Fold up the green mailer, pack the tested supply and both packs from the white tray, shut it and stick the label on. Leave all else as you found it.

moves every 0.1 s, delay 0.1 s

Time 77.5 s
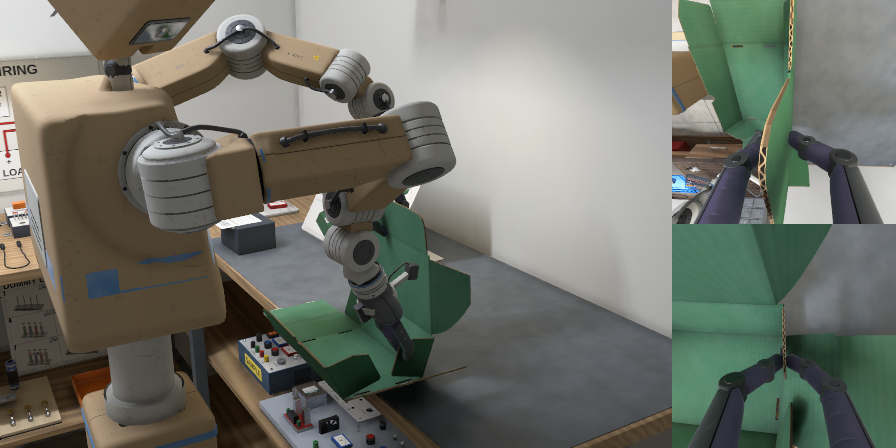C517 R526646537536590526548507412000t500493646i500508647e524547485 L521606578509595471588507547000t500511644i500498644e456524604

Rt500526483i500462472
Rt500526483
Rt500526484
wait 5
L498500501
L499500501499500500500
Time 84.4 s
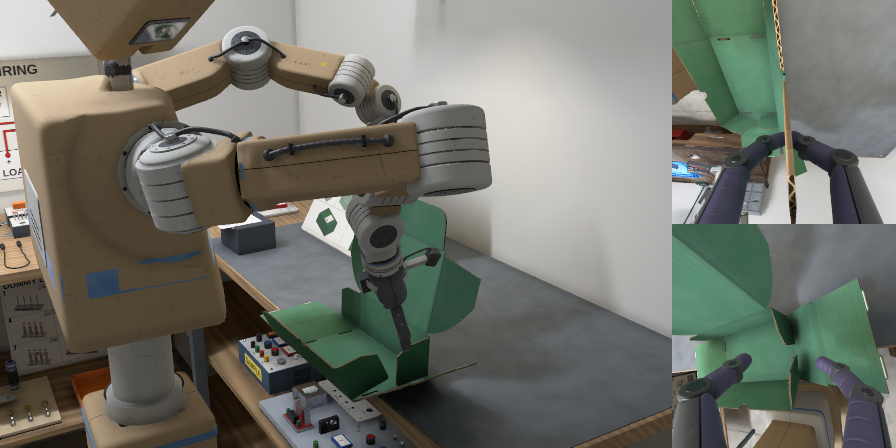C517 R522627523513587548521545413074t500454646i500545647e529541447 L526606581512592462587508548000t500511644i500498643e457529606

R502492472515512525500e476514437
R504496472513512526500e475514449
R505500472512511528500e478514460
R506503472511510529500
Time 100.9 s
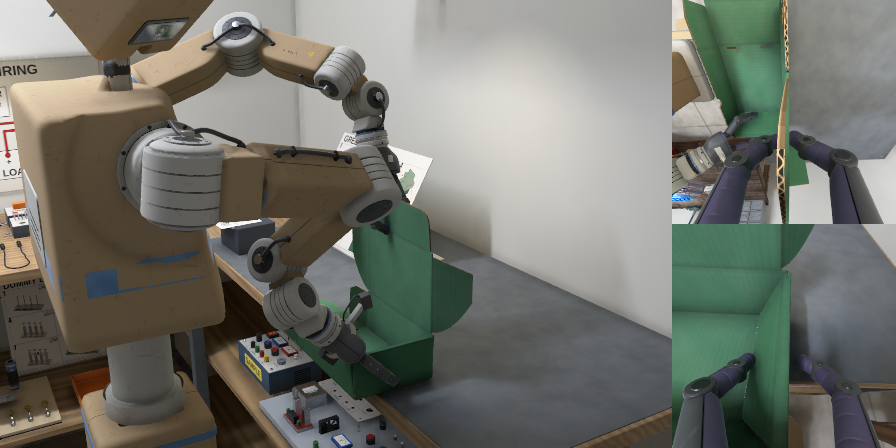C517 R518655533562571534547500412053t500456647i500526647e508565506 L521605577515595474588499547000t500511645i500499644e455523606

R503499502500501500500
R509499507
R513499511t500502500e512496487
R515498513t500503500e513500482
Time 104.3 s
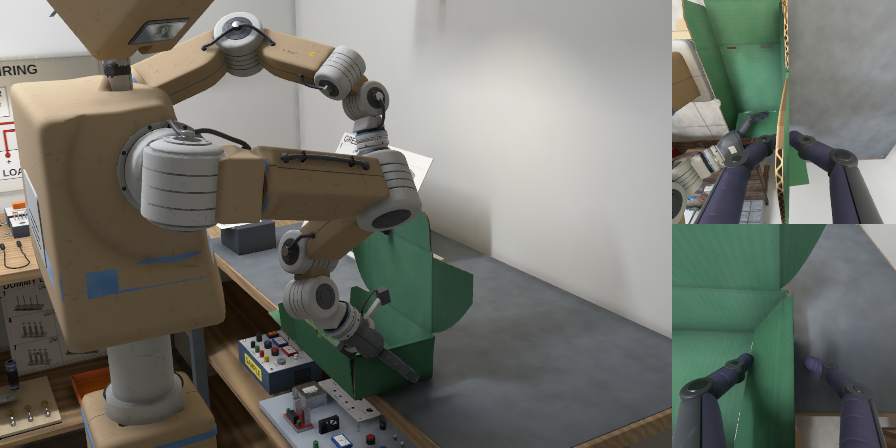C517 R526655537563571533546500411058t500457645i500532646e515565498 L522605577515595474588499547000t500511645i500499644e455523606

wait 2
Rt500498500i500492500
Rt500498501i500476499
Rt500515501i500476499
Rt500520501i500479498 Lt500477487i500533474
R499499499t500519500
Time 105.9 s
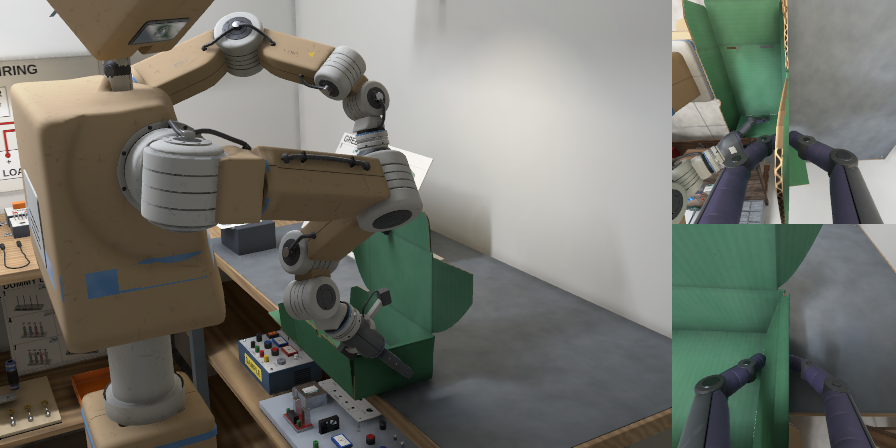C517 R526655537563571533546500411020t500472647i500508646e515565498 L522605577515595474588500547000t500511644i500498644e455523606

Rt500530487i500462473
R499498498i500462473
Rt500525489
Ri500466476
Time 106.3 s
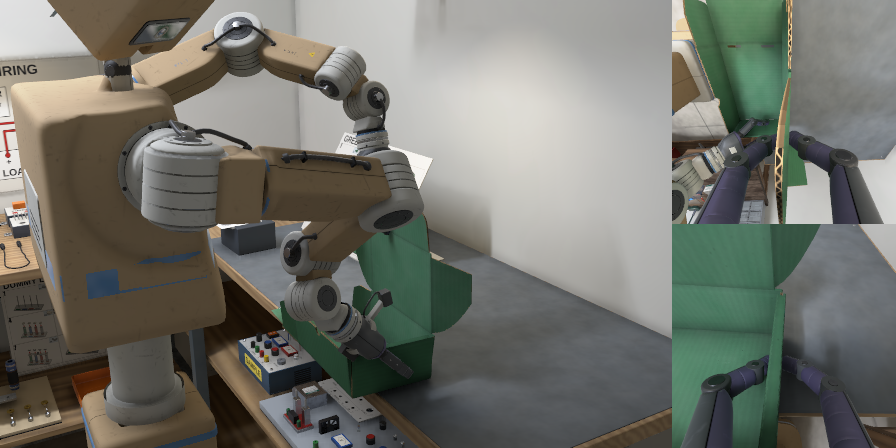C517 R526655536563571533546500411003t500483643i500502643e515565497 L522605577515595474588500547000t500511644i500498644e455523606

Rt500520491
R498498501500500500500
R498498501498504499500
R498497501496507498500
R498500501497505498500 L499503499500501501500
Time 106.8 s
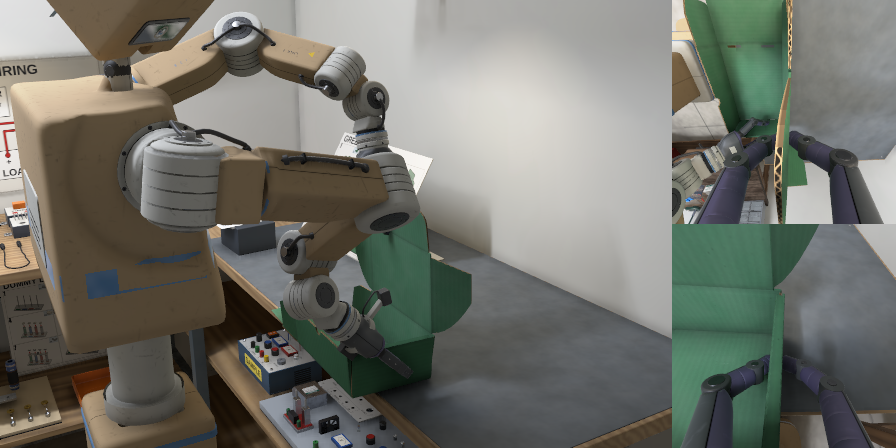C517 R526655536564571529543497410003t500482644i500502644e514566498 L521605577515595474588499547000t500511644i500498644e455523606

R499504500
R499506500 L499503499501501500500
R499508500 L500503500
R499510500t500521490i500467476 L501502501500502501500
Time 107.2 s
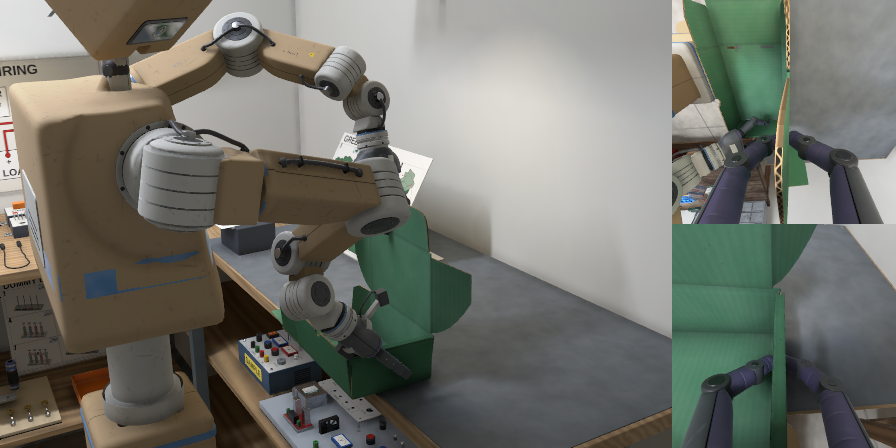C517 R526656536567570526540495409002t500483643i500502644e512568501 L522605578514596474589499546000t500511644i500498644e455523605

R499511500 L501502501
R499511500
hold
hold
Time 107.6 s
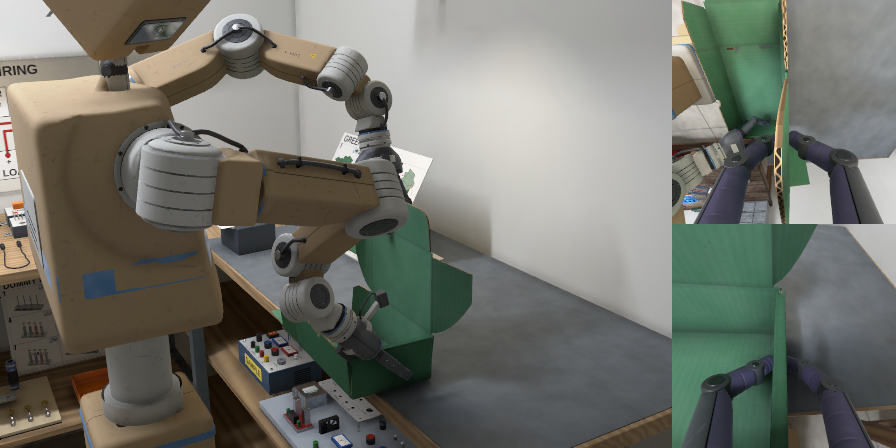C517 R526656536567570526540496409002t500484643i500503643e512569500 L522605578513596474590500544000t500511644i500498644e456524604

R499510499
hold
R499512499
R499513499
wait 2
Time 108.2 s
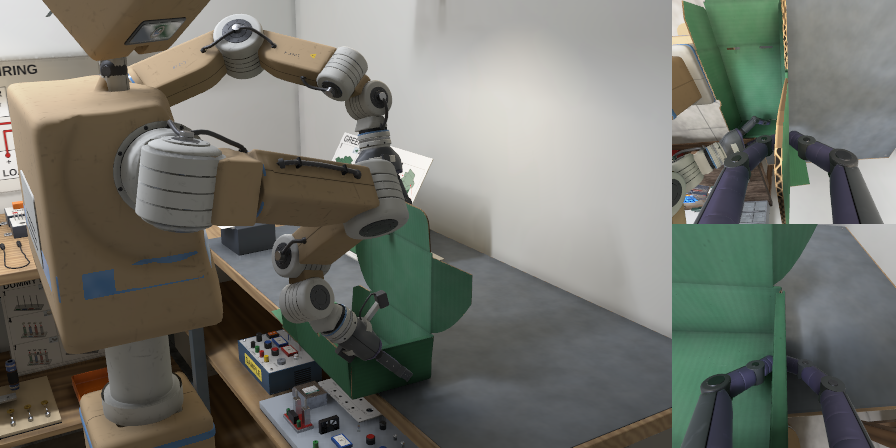C517 R526656536567569527541496409002t500484642i500503643e512569500 L522605578513596474590500544000t500511644i500498644e456524604

R499509499t500518493i500469480
R499507499t500515495i500473484
Rt500513496i500476487
R499508499t500511496i500478488
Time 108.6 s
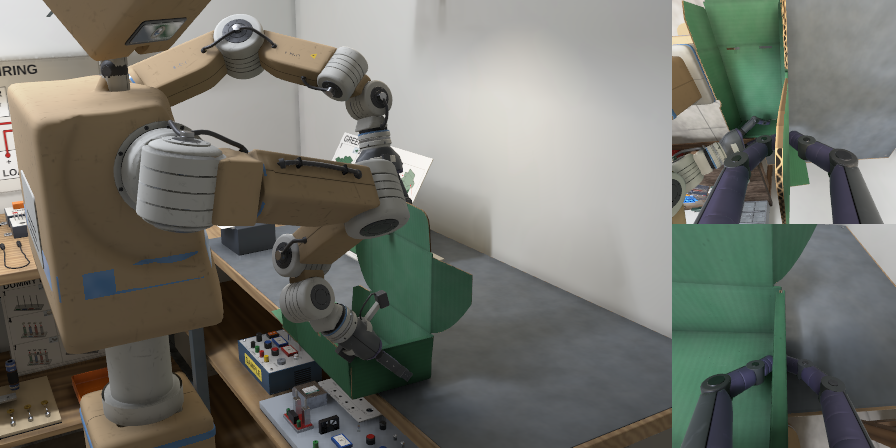C517 R526656536567570526540496409003t500483643i500503643e512569500 L522605578513596474590500544000t500511644i500498644e456524604

R499510499t500510497i500480490
R499511499t500509497i500481490
R499509499i500482491
Rt500509497
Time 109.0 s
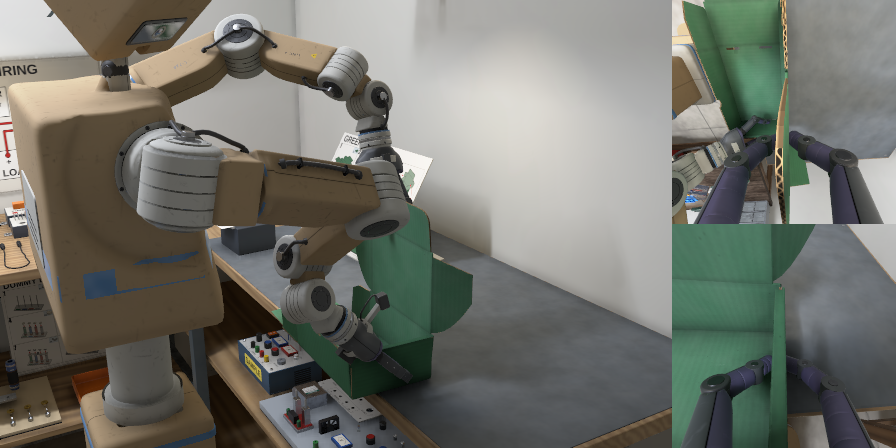C517 R526657536566570526540496409003t500483643i500503644e512569500 L522605578513596474590500544000t500511644i500498644e456524604

Ri500483492
Rt500508498
hold
Ri500484492
R499508499
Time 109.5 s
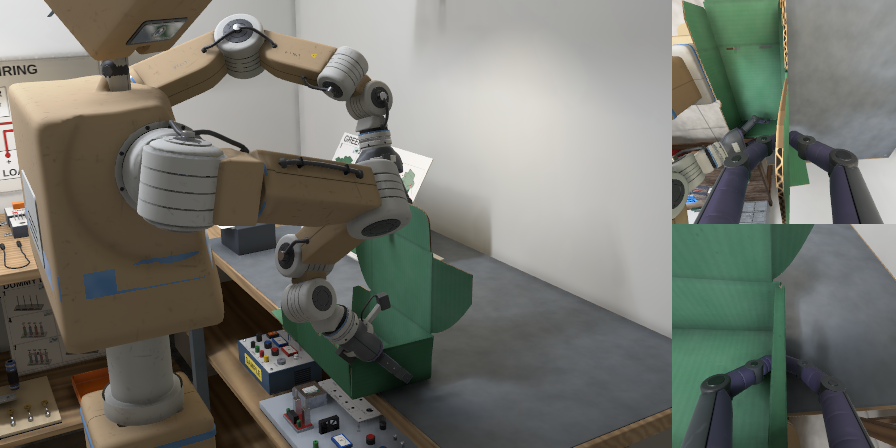C517 R526658536565571526540496409004t500482644i500503644e512569500 L522605578513596474590500544000t500511644i500498644e456524604

R499509499
R499510499
R499510499
R499511499
hold
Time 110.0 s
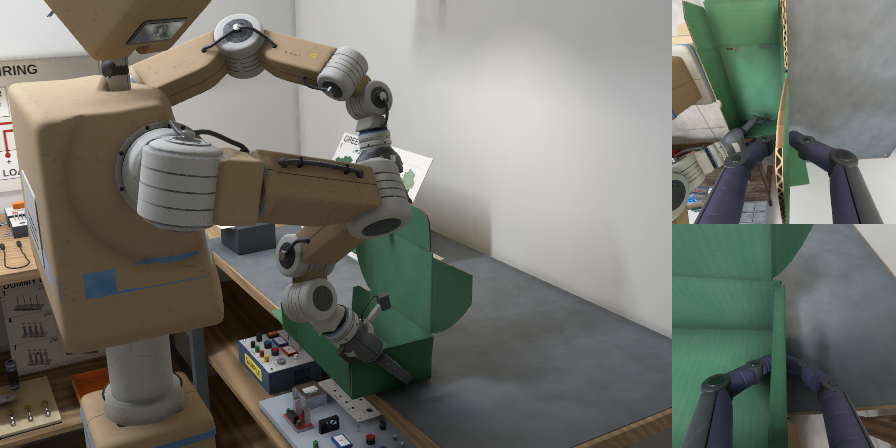C517 R526658536565572525541496409004t500482644i500503644e512569500 L522605578513596474590500544000t500511644i500498644e456524604

hold
Rt500507498i500486493
R499511499t500505499i500488495
Rt500503499i500490496
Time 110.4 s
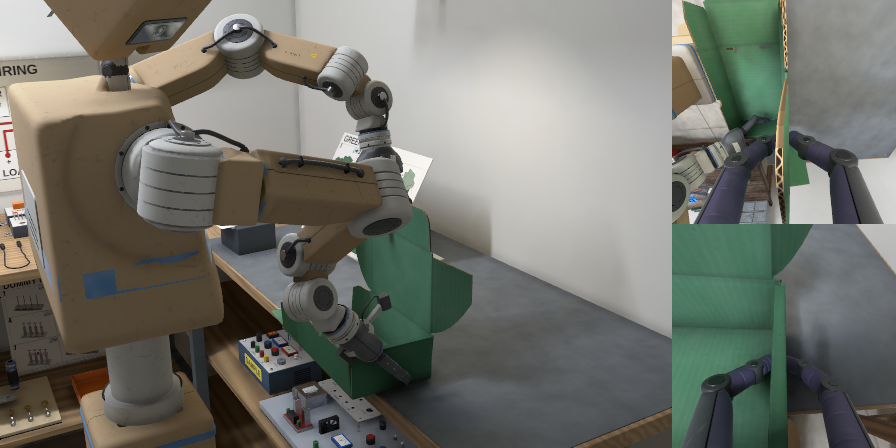C517 R526658536564572525541496409004t500482644i500503644e513568500 L522605578513596474590500544000t500511644i500498644e456524604

R499512499t500502499i500492497
R500512500i500493497
R500512500t500501500
Ri500493497
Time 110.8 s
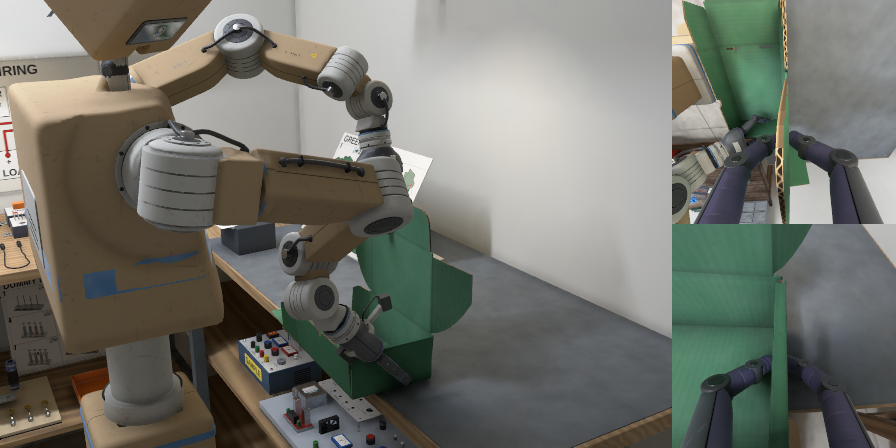C517 R526659536563574525541496409005t500482644i500504645e513568499 L522605578513596474590500544000t500511644i500498644e456524604

hold
Ri500494498
Rt500501500
R501510500t500501500i500495498
R499505501t500500499i500498499
R497498503t500499500i500501500
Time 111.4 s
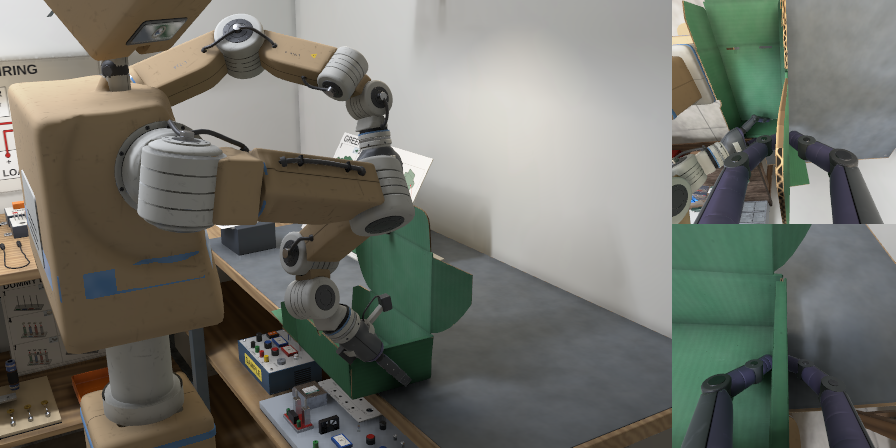C517 R526659536562574525541496409006t500482645i500505645e513567499 L522605578513596474590500544000t500511644i500498644e456524604

R496491503t500497500i500503500
R495486502t500494500i500504499e490499513
R495486500t500482501i500524499e491493513
R496490499t500472502i500540498e493493510
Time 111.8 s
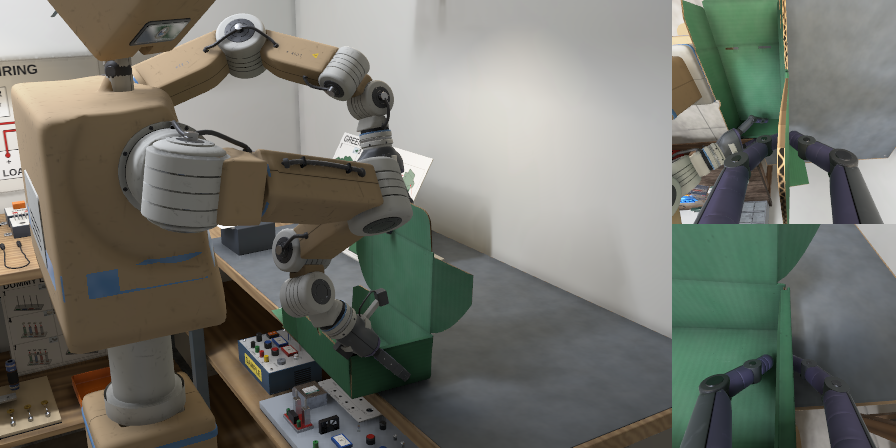C517 R525655537565572525541496409014t500479644i500510646e511567502 L523605578513596474590500544000t500511644i500498644e456523604

R497494499t500479501
Rt500491500i500519500
Rt500501500i500504501
Ri500498501 L498503499
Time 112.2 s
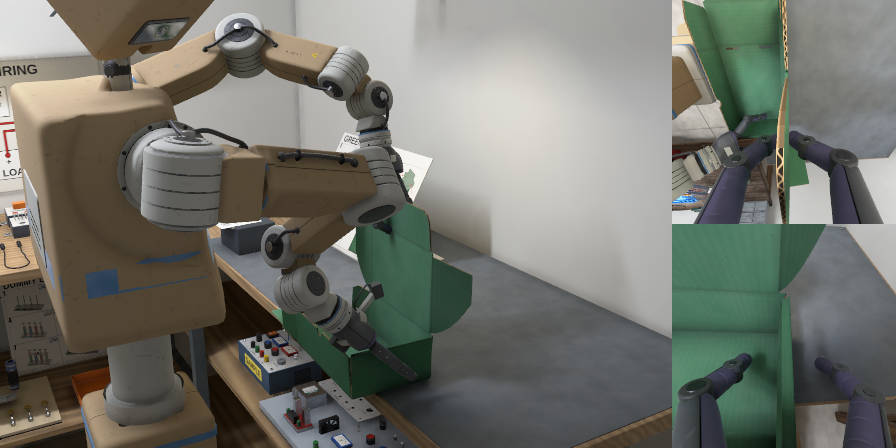C517 R524653537566571525540495409074t500454646i500545645e510565504 L522605578513596474590500544000t500511644i500498644e456523604

R499499499
hold
R499499498
hold
R499499498
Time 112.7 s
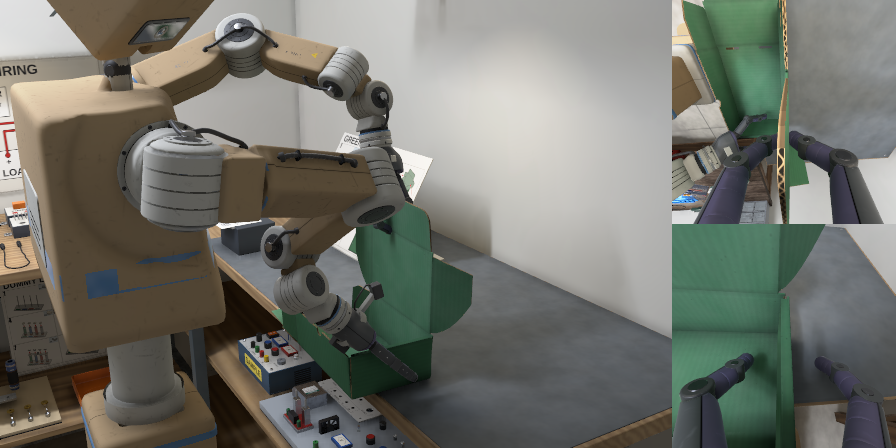C517 R524653537566571525540495409070t500457646i500544646e509565504 L523605578513596474590500544000t500511644i500498644e456523604

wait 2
R499499499
hold
R499498498 L496503499
R498494497
R497489497499498501500e503486501 L496502499
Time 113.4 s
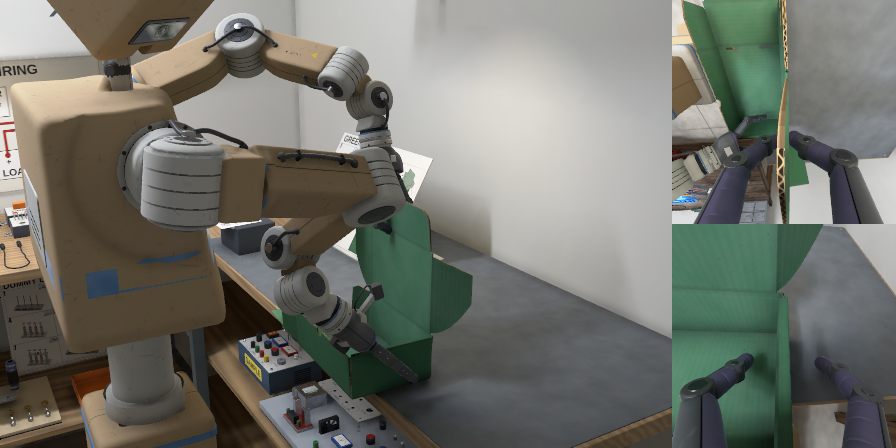C517 R524653536566571525540495409070t500457646i500544646e510565504 L522605578513595474590500544000t500511644i500498644e456523604

R494480497498496503500e505476499 L496503499
R490470496497494505500e509467494
R488464497497493506500e512463489
R488465499496492507500e513462485
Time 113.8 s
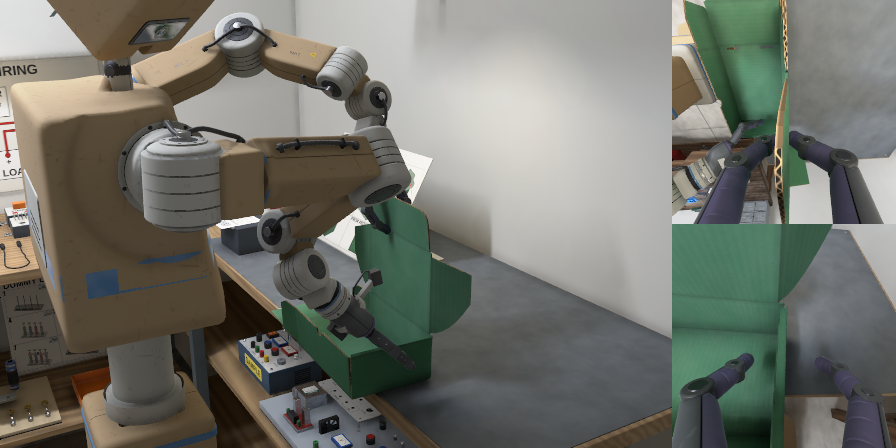C517 R522645535562574527546495411070t500457646i500544646e512556504 L522605578513595473590500544000t500511644i500498644e455523605

R489472507494489509500e516468477
R490485519492485511500
R492498530492483513500
R494506537492482514500
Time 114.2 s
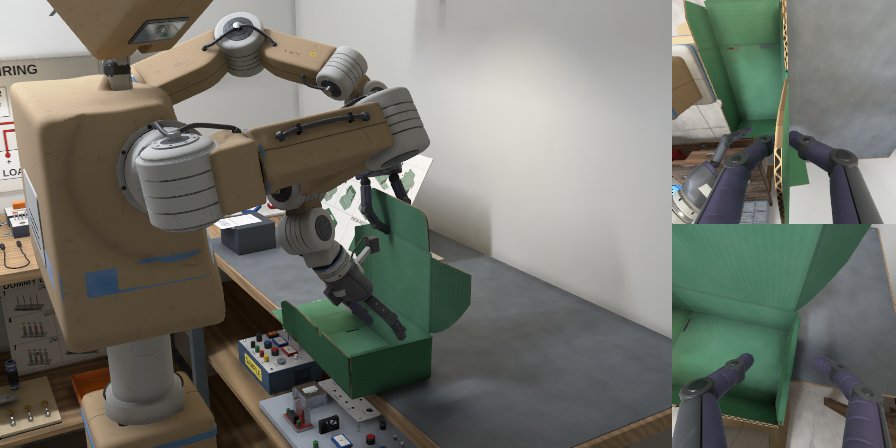C517 R517634538547583529560494420070t500457646i500544646e518543496 L522605578513595474590500544000t500511644i500498644e455523605

R496513535494483513500
R499520526496487510500 L497503500500501500500
R501528517498492507500
R503535509
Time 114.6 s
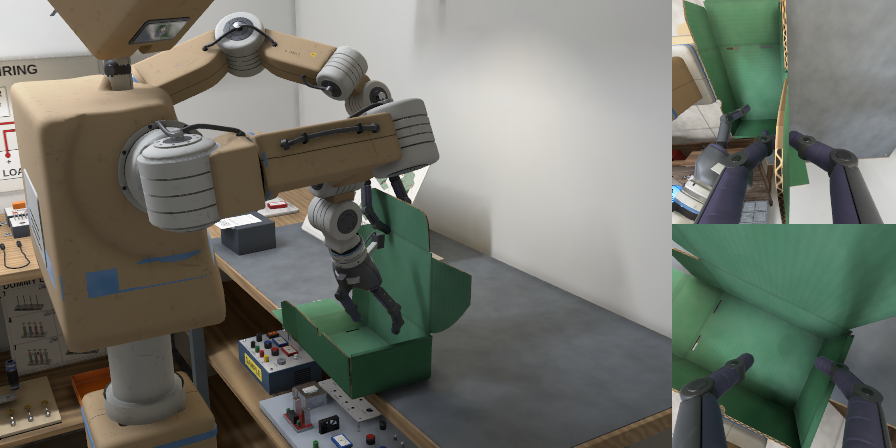C517 R515640552526593528577498437070t500457646i500544646e520547493 L522605578514595473590499544000t500511644i500498644e455523605

R504535503
R503529501
R501522500
R500514499
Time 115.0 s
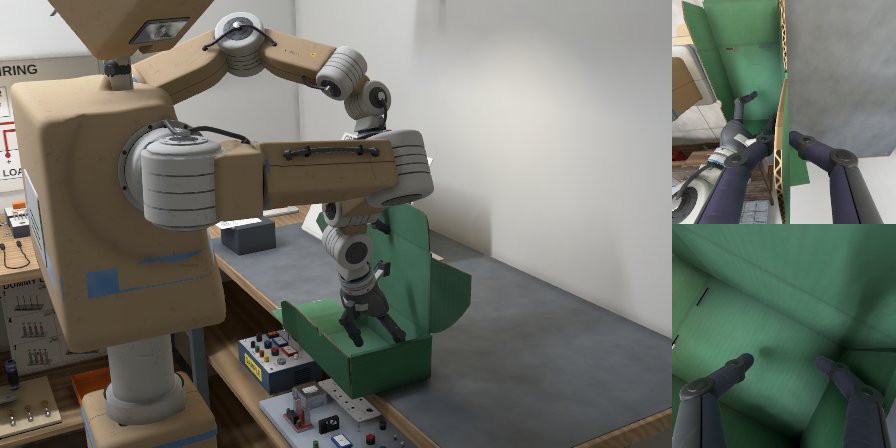C517 R516655555522594528579500439070t500457646i500544646e519558494 L522605578514595473590499543000t500511644i500498644e455523605

R499510499
R499506500
R499505500
Rt500499500i500499501
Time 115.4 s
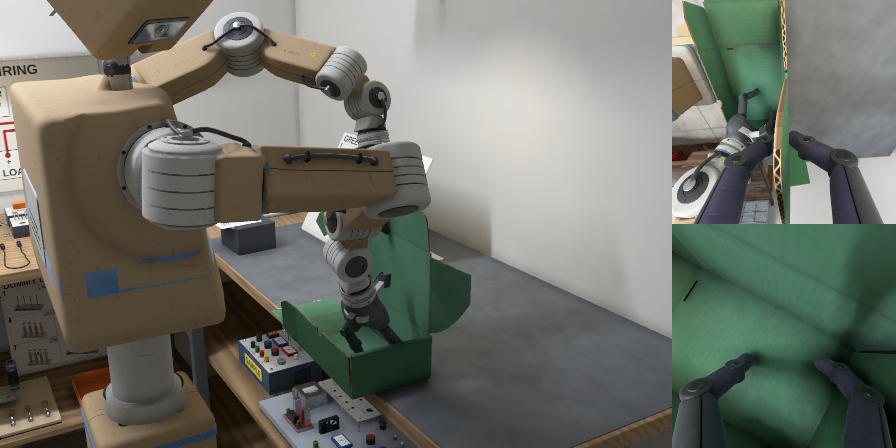C517 R516659555522593529579500439070t500457646i500544646e518561494 L522605578514595473590499543000t500511644i500498644e455523605

Ri500498501
hold
Ri500498502
L498501500t500488494i500519489
L499499500t500499500i500501500
L498498504t500502500i500498500
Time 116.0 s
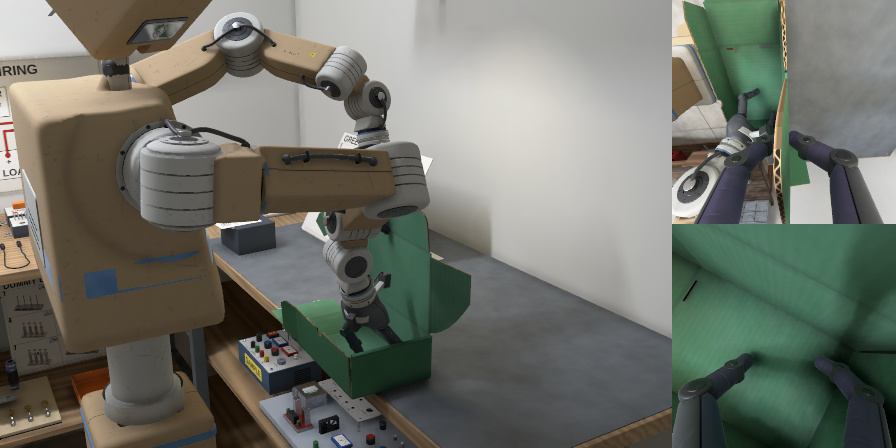C517 R516659555522593529579500439070t500457646i500544646e518561495 L522605578514595473590499543000t500511644i500498644e455523605

L495498509t500504500i500496500
Ri500498502 L489498520t500511500i500485500
L483497531t500523501i500472501
L479497540t500517501i500476502
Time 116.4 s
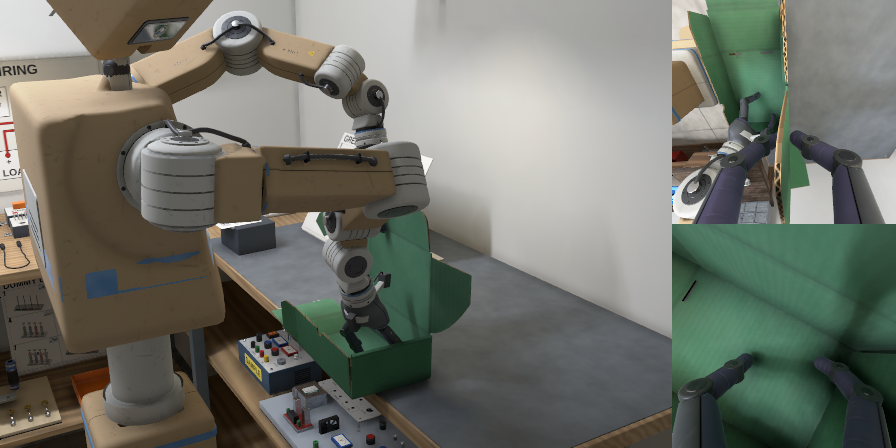C517 R516659555523593528579499439070t500456646i500543646e518561495 L520604582513596473590500543007t500517645i500493644e454522608

L476498545t500507501i500485502
L475499547i500495501e480501530
L475499547e479505530
Rt500499501 L477506544497500499500e479512531
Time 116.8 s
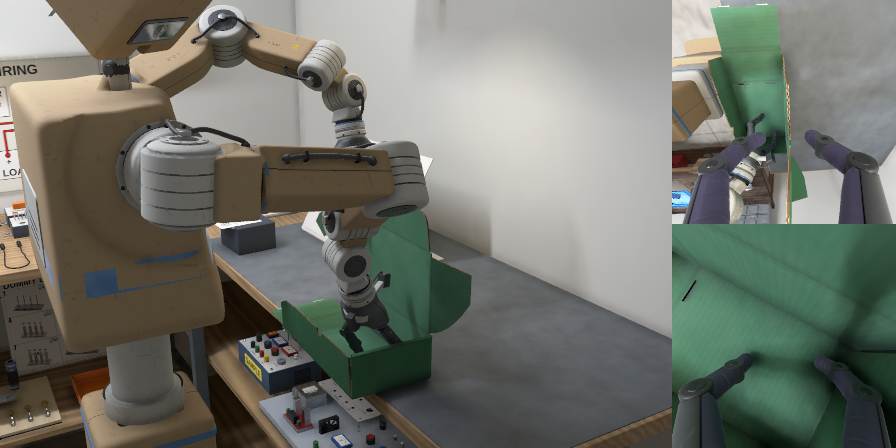C517 R516659555523593528579499439070t500457646i500543647e518561495 L510604601514595473590499544044t500531646i500471647e444520622

L478516539493501497500e476522535
L479530533488501495500e474534537
L482542525484501492500
Ri500497501 L486549517481502490500
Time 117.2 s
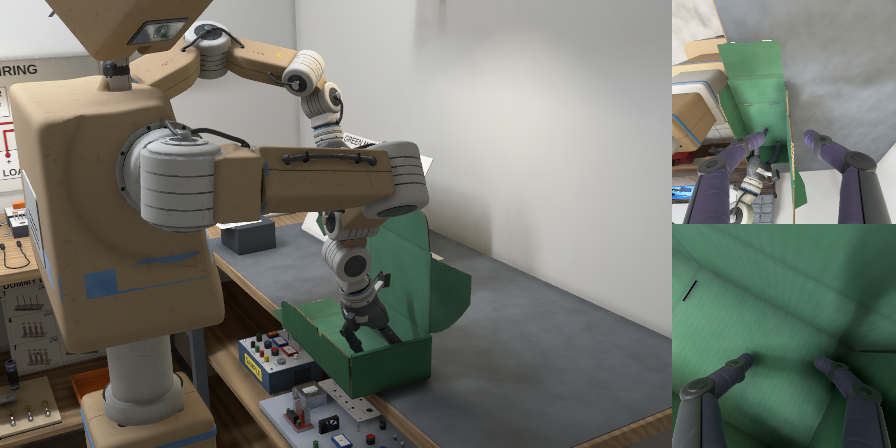C517 R516659555523593528579499439070t500457646i500544647e518561495 L500611618518591463590500543043t500530646i500471647e433529637

Rt500498500 L491552510479502489500
Ri500497500 L498549503481501489500
L503547495483500490500
L505537491487500492500
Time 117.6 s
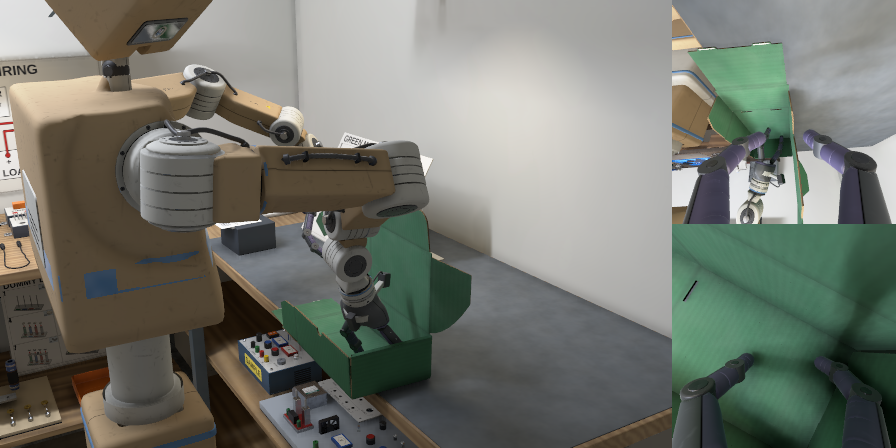C517 R516659555523593528579499439070t500457646i500544647e518561494 L497633623529573438591498540043t500530646i500471647e427552645

L505525491492500495500
Rt500498500i500497501 L503514493496500497500
hold
Ri500496501 L500500498
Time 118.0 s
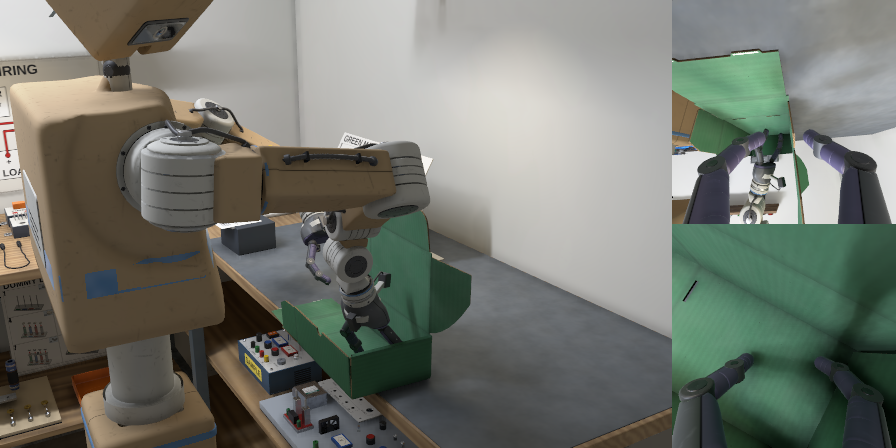C517 R516659555522593528579500439070t500457646i500543646e518561494 L499645620534562429592496540043t500530646i500471647e429567641

hold
hold
hold
L500498498
L501498497
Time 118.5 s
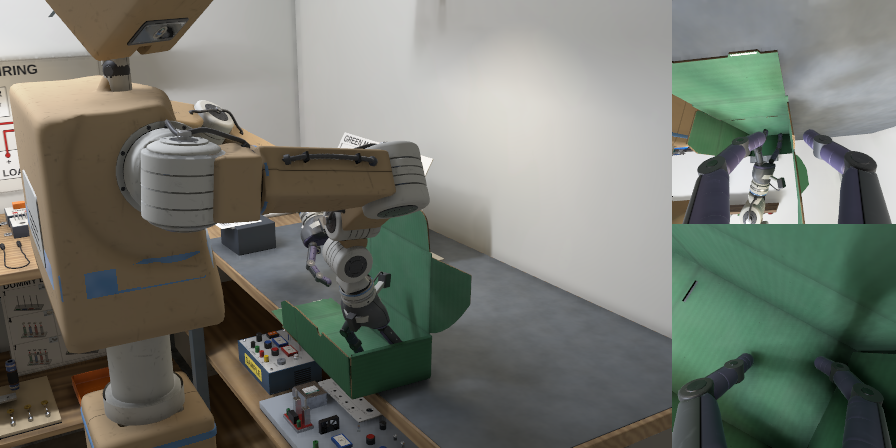C517 R516659555523593528579499439070t500456646i500543646e518561494 L499645619534561429591496540043t500530646i500471647e429568641

L502498497
hold
hold
Rt500498501i500496502
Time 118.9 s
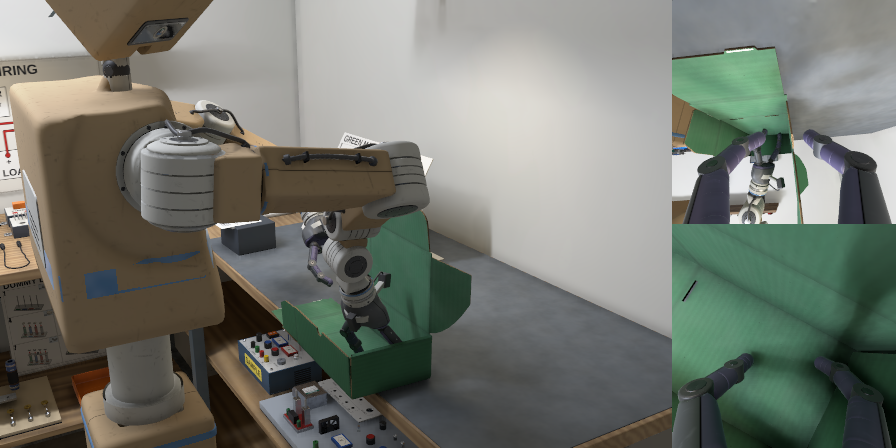C517 R516659555523593528579499439070t500456646i500543646e518561494 L500645619534561429591496540043t500530646i500471647e430568641

hold
L501500496
L505503491
Ri500496501 L508506484500499500500
L510509477
L505508477
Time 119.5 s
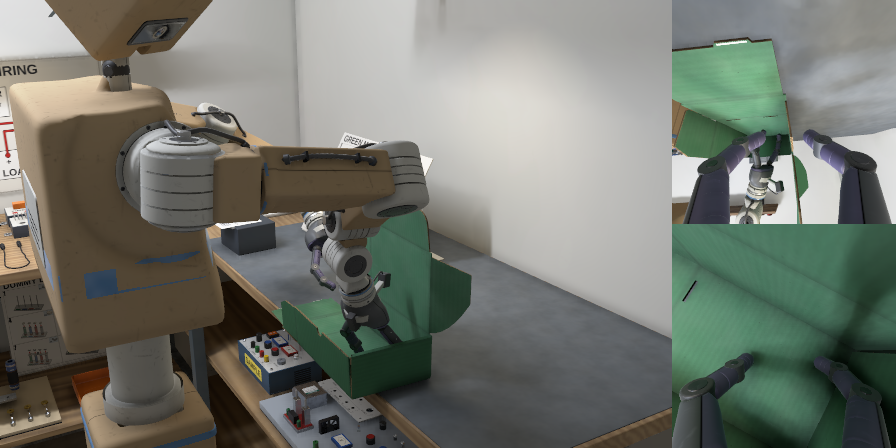C517 R516659555523593528579499439070t500456646i500543647e518561495 L502647615535561429591496541043t500530646i500471647e431569639

Rt500498500 L494505479502500499500
L484501481504500497500
L478499481507501496500
L478498478509501495500
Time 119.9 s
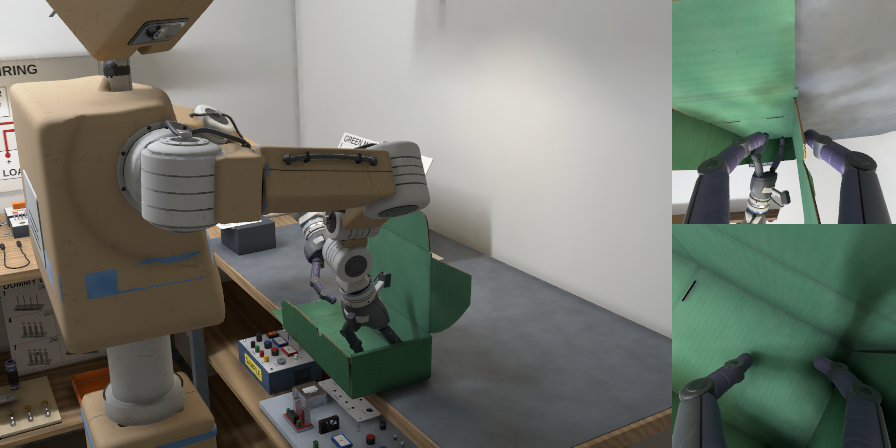C517 R517659555523593528579499439070t500456646i500543647e518561495 L500650606536563431591493541044t500531646i500471647e428569641

L482498472511501495500
Ri500496500 L490499469512500496500
L497500467513498496500e505494499
L504499468513496496500t500498499
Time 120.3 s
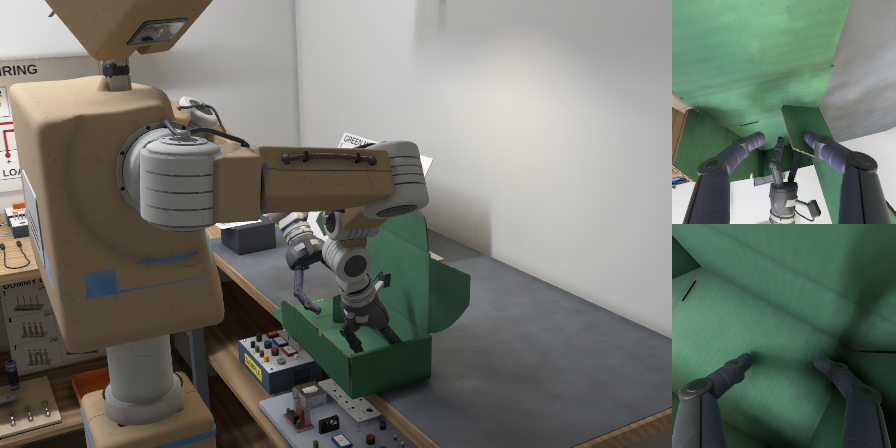C517 R516659555523593528579499439070t500456646i500543647e518561495 L494650596540571442590480538045t500532646i500471647e420566646

L510499471512493495500t500498499
Rt500499500i500496501 L515501474511491495500
L519501479509490496500
L521501483508490496500
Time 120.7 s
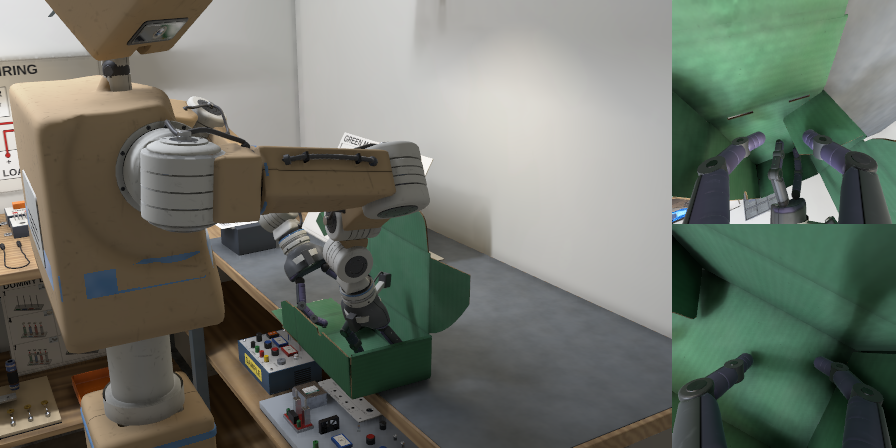C517 R517659555522593528579500439070t500456646i500543646e518561494 L499651583551577462584466543042t500529645i500471647e429567641

L521501489506491496500
L516498493504494497500t500501501
L506493498
Rt500499501 L494484502499502501500t500502501
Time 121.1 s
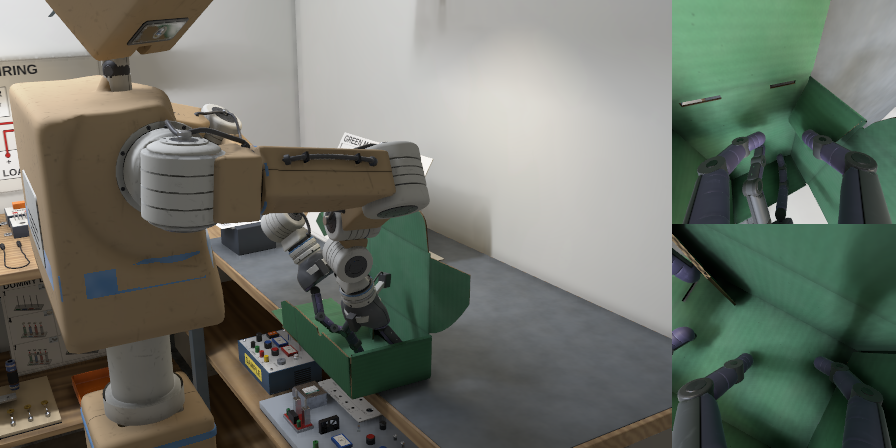C517 R517659555523593528579499439070t500456646i500543646e518561495 L506651580557577473577460549042t500529645i500471647e435569637

L486473505497505502500
L476470505496506502500
L465472504497507501500e473480520
L453479502499507499500e465486521
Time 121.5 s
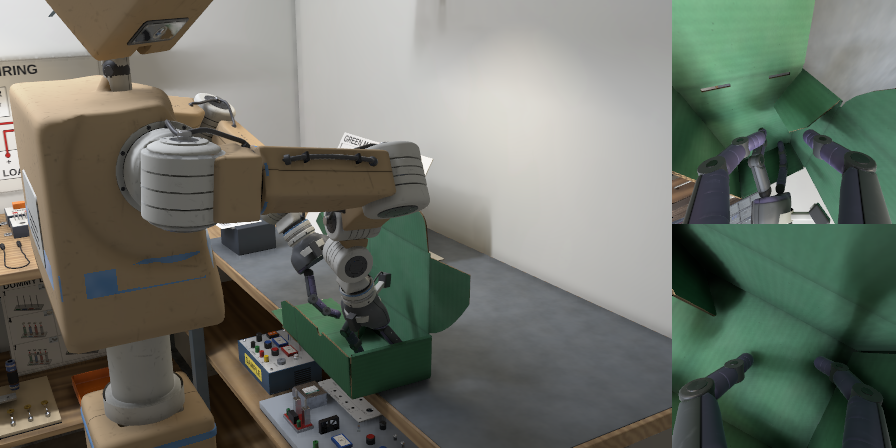C517 R517659555522593528579500439070t500456646i500543646e518561494 L501642581555577468580462546043t500530646i500471647e429562642

Rt500499500 L443486500501506497500e456495521
L440493499501506496500e449503519
L440499499501506495500e444508514
Ri500496502 L446505499501505496500
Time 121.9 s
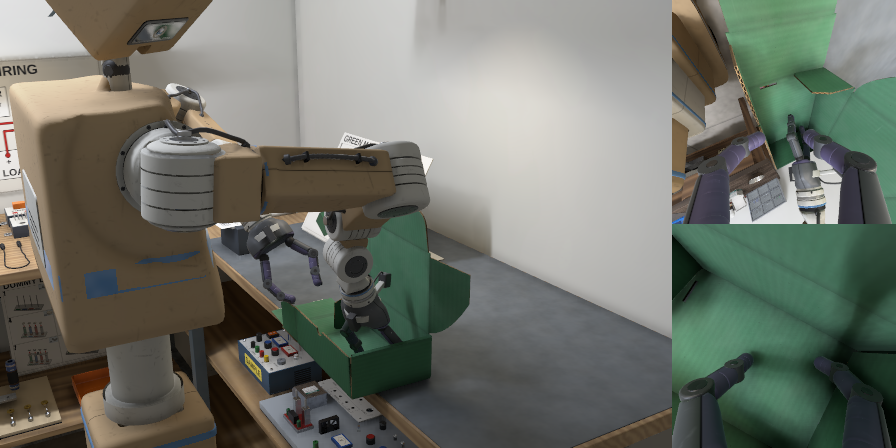C517 R516659555523593528579500439070t500456646i500543646e518561494 L475635581555575463582458538044t500531646i500471647e405561651

L450510499501504497500
L464518499501503497500
L483527499
L498531502
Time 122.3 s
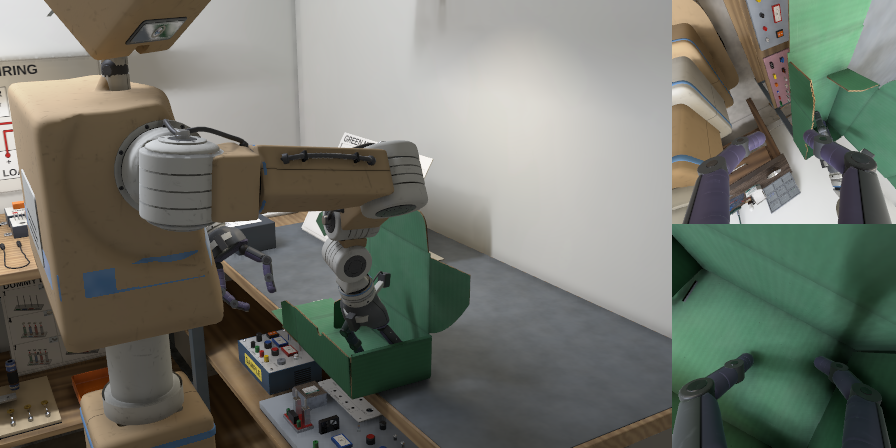C517 R516659555523593528579499439070t500457646i500543647e518561495 L457642581557573462582453533044t500531646i500471647e389567651

L508529506
L515520510
Ri500496501 L519510512500500501500
L523502512499499505500
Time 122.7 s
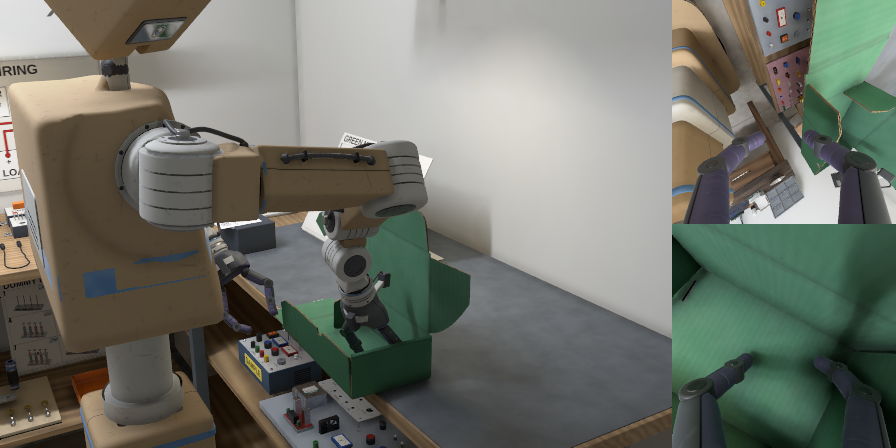C517 R516659555523593528579499439070t500456646i500543647e518561495 L460652584557573461582453532044t500531646i500471647e392571650

Ri500496500 L526497509498498509500e531487501
L527494504497497513500
L528492498496495515500t500501500
R499505499500499501500 L527491492494492517500t500502500
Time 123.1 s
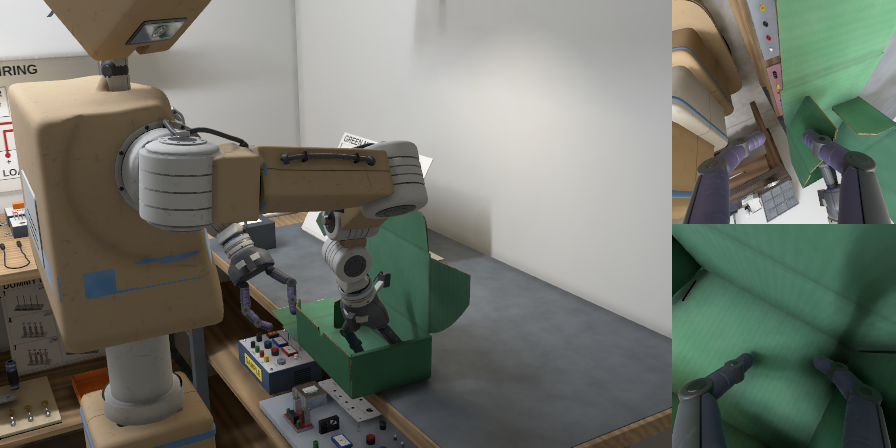C517 R517659555523593528579499439070t500456646i500543647e518561495 L470653588549577460586464536042t500529646i500471647e404567650

L523492485492488517500
Ri500496501 L518494481492484515500t500503500
Rt500500501 L513495479494480510500
L510496477497477506500t500502500
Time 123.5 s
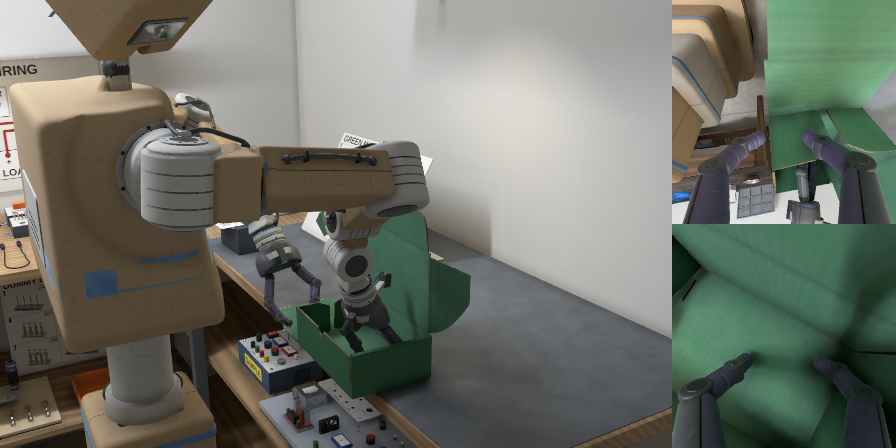C517 R517659555522593528579499439070t500456646i500543646e518561495 L481650583537583458584490554043t500530646i500471647e420564647

L508498475500475504500
L507499475500473503500
L505499476500471502500e533508476
L503499479500471502500t500499501
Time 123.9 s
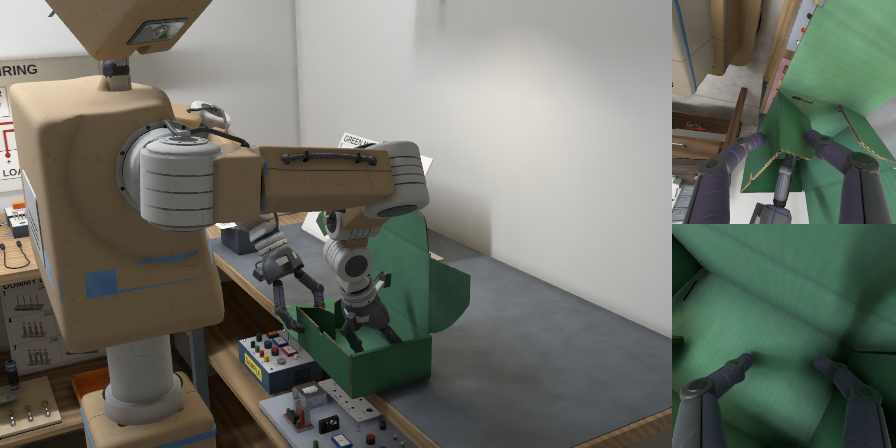C517 R517659555522593528579500439070t500457646i500543647e518561494 L485650574545584471558497581045t500532646i500471647e430568640

L502500480499471502500
L501499484499476501500
L501497490500485500500t500497500
L500493499501498500500
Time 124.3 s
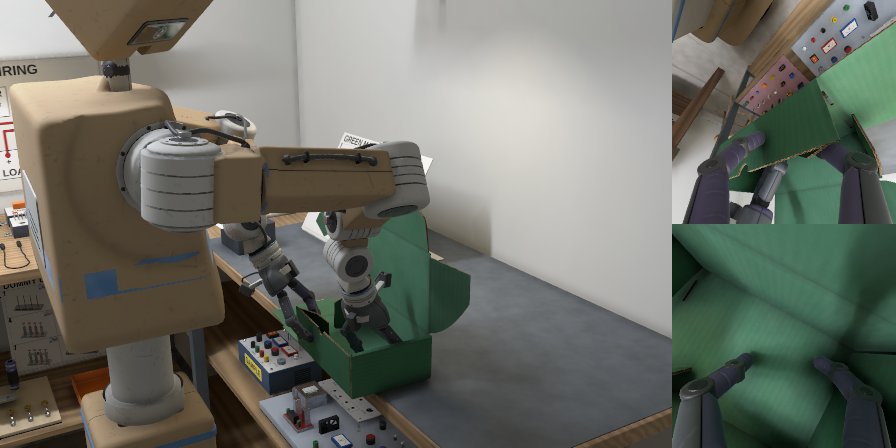C517 R517659555522593528579500439070t500456646i500543647e518561494 L486650567551585489522500598046t500533647i500470647e445571627

L499486509502513500500t500497499
Rt500500499 L497478516502524499500
L495471518501528498500t500498499
Ri500497501 L486474522501530498500
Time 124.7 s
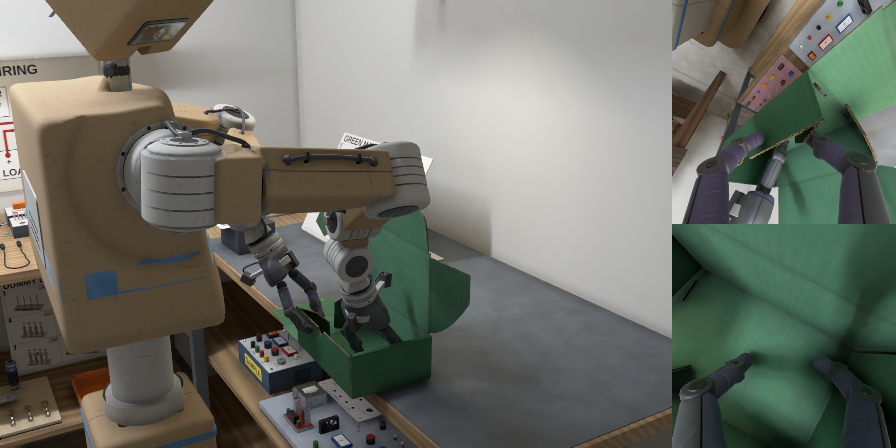C517 R517659555522593528579500439070t500456646i500542646e518561494 L486644569549585484535498594045t500530646i500469647e441567633

Rt500501500 L473486529502532497500t500500499e442486540
L464497533502531495500t500501500e433494535
L460504533501529494500e432498526
Ri500497501 L465513525501518494500
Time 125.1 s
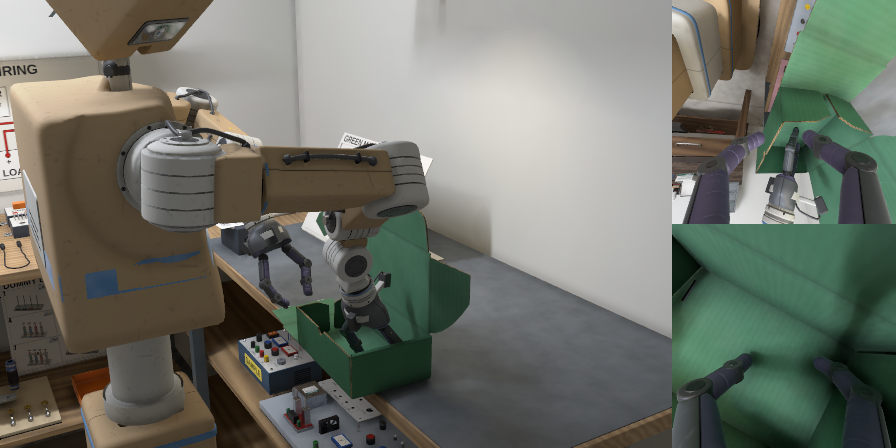C517 R517659555523593528579499439070t500456646i500543646e518561495 L476638581542584465572492569043t500530645i500470647e417560648

L474523513500501492500
L481530503498486490500
Rt500500501 L484531498496477489500
L486530498495474488500
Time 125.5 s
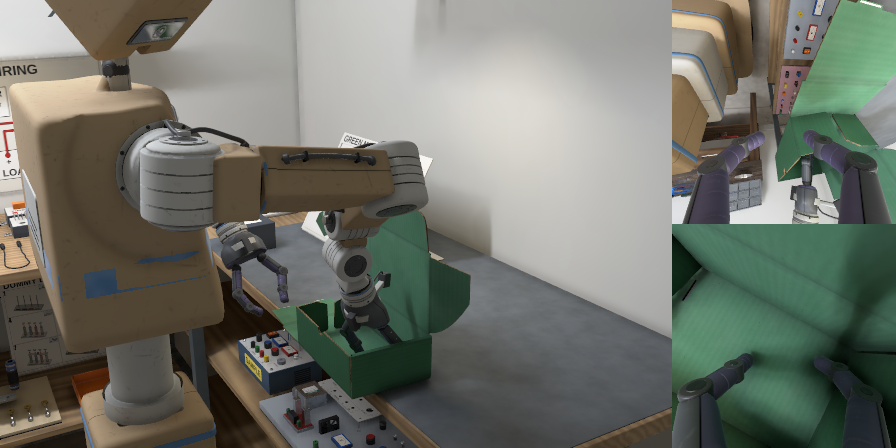C517 R517659555523593528579499439070t500456646i500543647e518561495 L464647587549579463575484564044t500530646i500470647e396567651

L487531499494472487500
L493530497493473485500
L502530493493473484500
L508526491493477485500
